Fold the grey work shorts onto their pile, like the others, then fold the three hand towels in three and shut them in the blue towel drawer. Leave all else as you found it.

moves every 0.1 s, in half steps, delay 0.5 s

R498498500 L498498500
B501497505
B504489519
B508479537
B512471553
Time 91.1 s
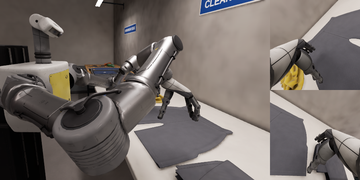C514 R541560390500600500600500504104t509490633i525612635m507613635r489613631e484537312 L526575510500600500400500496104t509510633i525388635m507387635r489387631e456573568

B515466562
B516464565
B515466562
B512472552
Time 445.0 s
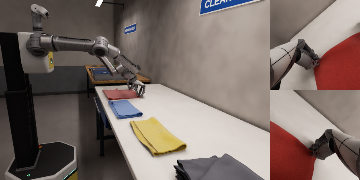C514 R514599590500600500594500533000t517539635i529552635m507556637r489551631e444501526 L493599646500600500406500466001t517461635i525446635m506442636r489449631e396505668

R473464492t504533485i493484492 L472466493t504467486
R475470492t504533486i496481491 L477468492t504467486
R476474494t504533486e496474496 L479474492t504467486
R480478494t504533486 L482478496t504467486
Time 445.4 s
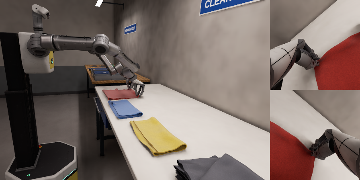C514 R511597589500600500594500533000t517539635i529552635m508557638r489551631e444496524 L491596645500600500406500466001t517461635i525446636m507442637r489449631e395502671

R484484497t504532486i495481491 L486486497t504467486
Rt504532486 L490492499t504467486
R494496499t504532486 Lt504467486
Rt504532486 Lt504467486
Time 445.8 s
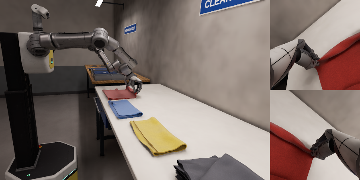C514 R506590588500600501594499533000t517540635i525554636m508556637r489551631e443487521 L486590644500600500406501466001t517461635i525446636m507442637r489449631e394495674

Rt504532486 Lt504467486
Rt504532486 Lt504467486
Rt504532486 Lt504467486
Rt504532486 Lt504467486
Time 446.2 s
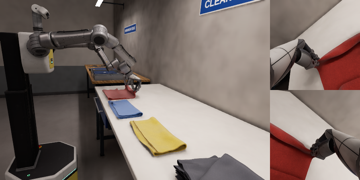C514 R504587587500600500594500533000t517540635i526554636m508556638r489551631e443483521 L484587643500600500406500466001t517461635i525446636m507442637r489449631e393492676

Rt504532486 L498498500t504467486
Rt504532486 Lt504467486
Rt504532486 Lt504467486
Rt504532486 Lt504467486
Rt504532486 Lt504467486
Rt504532486 Lt504467486
Rt504532486 Lt504467486
Rt504532486 Lt504467486
Rt504532486 Lt504467486
Rt504532486 Lt504467486
Rt504532486 Lt504467486
Rt504532486 Lt504467486
Rt504532486 L496498500t504467485
R492494499t504532486 L494494499t504467485
R488486497t504532486 L488488497t504467486
R480476494t504532486 L480478494t504467486
R473470492t504532486 L473470492t504467486
R465468489t504532486 L467466491t504467485
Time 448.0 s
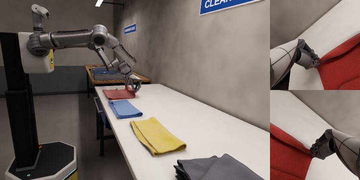C514 R504587587500600500594500533000t517540635i526553636m508556638r489551631e443483520 L484587643500600500406500466001t517461635i525446636m507441637r489449631e393492676

R461466488t504532486 L461468490t504467485
R459470486t504532486 L459470488t504467485e489472511
R457474486498500502500t504532486 L457472486498500502500t504467486e489470509
R453476484498500504500t504532486 L455478486498500504500t504467486
